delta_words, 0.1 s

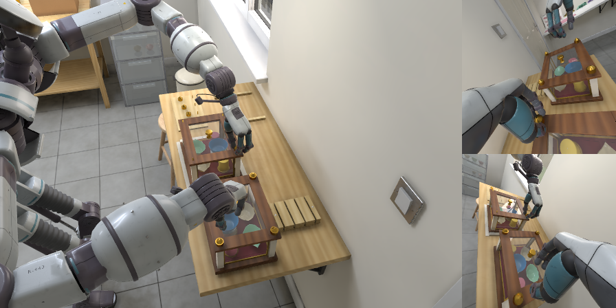R 0 831 601, 0 100 -1, 50 1 86, 42, tips 21 27 153, 34 89 155, 9 89 154. L 30 896 963, 0 100 -1, -67 0 75, 15, tips 21 -40 153, 34 -74 154, 8 -75 154. Base. Camera 1067, 1 70 72, 100 -1 0

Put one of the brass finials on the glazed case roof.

R right 0 open 1t500500500i500501500m500500500 L near 1 tipaway 0 open 1t500500500i500500500m500499500 B500500500
